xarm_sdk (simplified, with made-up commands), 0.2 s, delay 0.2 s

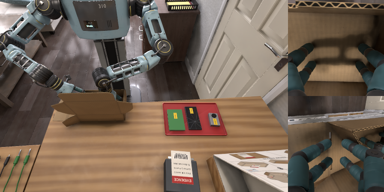R 413 -124 843, 6 50 -86, 2 87 50, 16, tips 19 -15 131, 19 17 132, -19 15 131, -19 -14 131. L 445 29 817, 0 0 -100, 3 100 0, 76, tips 18 46 131, 19 -46 131, -19 -47 131, -19 46 131. Base. Camera 893 174 1478, -61 5 -79, 8 100 0
right.set_servo_cartesian([412.8, -123.7, 842.6, 149.9, 2.6, 177.3])
right.set_gripper_position(121)
right.move_thumb(18.9, -14.9, 131.2)
right.move_index(18.6, 17.3, 131.7)
right.move_middle(-18.6, 15.1, 131.3)
right.move_ring(-18.6, -14.4, 131.1)
left.set_servo_cartesian([444.6, 29.2, 816.6, -179.9, -0.2, 178.4])
left.set_gripper_position(578)
left.move_thumb(18.5, 45.9, 131.2)
left.move_index(18.6, -46.4, 131.4)
left.move_middle(-18.6, -46.5, 131.1)
left.move_ring(-18.6, 46.1, 130.9)
base.move(0.0, 0.0, 0.0)

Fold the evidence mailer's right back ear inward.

right.set_servo_cartesian([479.4, -222.1, 844.8, 144.9, 8.0, 177.6])
right.set_gripper_position(110)
right.move_thumb(18.9, -15.1, 131.3)
right.move_index(18.6, 15.5, 131.7)
right.move_middle(-18.6, 15.9, 131.5)
right.move_ring(-18.6, -14.8, 131.2)
left.set_servo_cartesian([444.3, 29.8, 805.1, -180.1, 0.1, 178.4])
left.set_gripper_position(565)
left.move_thumb(17.7, 44.4, 131.2)
left.move_index(18.6, -46.0, 132.0)
left.move_middle(-18.6, -45.0, 131.2)
left.move_ring(-18.6, 43.6, 131.3)
base.move(0.0, 0.1, 0.0)
